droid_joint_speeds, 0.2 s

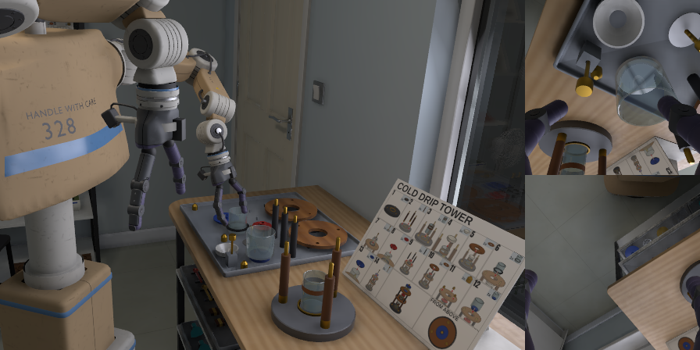R joints 125 22 -102 103 -84 31 79, 365 -183 398, 0 0 -100, 0 100 0, 126, tips 0 -74 146, 0 74 147. L joints 72 77 -104 130 -48 -33 25, 304 365 142, 33 -8 -94, 26 97 1, 79, tips 0 48 146, 0 -47 147. Torso joints 649. Base. Camera 694 -810 687, -25 91 -33, 96 27 5

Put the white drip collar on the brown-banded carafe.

[0.00, -0.01, -0.01, -0.02, 0.00, 0.00, -0.02, 0.00, 0.000, 0.000, 0.000, 0.000, 0.000, 0.000, -0.67, 0.19, -0.25, 0.14, 1.17, -0.87, 0.03, 0.37, 0.000, 0.000, 0.000, 0.000, 0.000, 0.000, 0.000, 0.000, 0.000, 0.00]
